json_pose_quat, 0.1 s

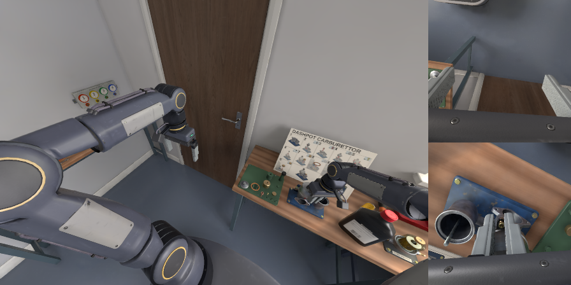R 521 -241 94, 0 1 -100, -44 90 1, 12. L 330 314 339, 0 0 -100, 0 100 0, 110. Base. Camera 46 37 741, 66 32 -68, 44 -90 0
{"right": {"position": [0.521, -0.241, 0.094], "rotation": [0.001, 0.224, -0.975, -0.003], "gripper": 0.012}, "left": {"position": [0.330, 0.314, 0.339], "rotation": [0.001, 0.000, -1.000, 0.000], "gripper": 0.110}, "base": [0.000, 0.000, 0.000]}

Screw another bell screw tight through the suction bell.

{"right": {"position": [0.521, -0.233, 0.096], "rotation": [-0.002, 0.222, -0.975, -0.001], "gripper": 0.011}, "left": {"position": [0.331, 0.314, 0.338]}}
